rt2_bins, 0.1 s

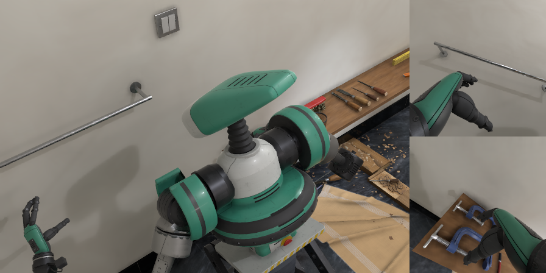R 479 -382 589, -4 2 -100, 100 1 -4, 94, tips 15 -8 124, 24 102 126, 6 102 125, -10 40 66, -21 39 59. L 445 504 882, 69 -72 -5, -51 -44 -74, 96, tips 15 12 123, 21 -106 124, 4 -106 125, -13 -107 122, -28 -104 102. Camera -564 498 1888, 65 -38 -66, -56 -82 -9

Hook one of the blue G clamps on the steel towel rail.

0 127 128 126 128 128 128 5 128 128 128 128 128 128 128 128 128 128 128 128 128 128 128 128 128 128 128 128 128 0 128 128 128 128 128 128 128 128 128 128 128 128 128 128 128
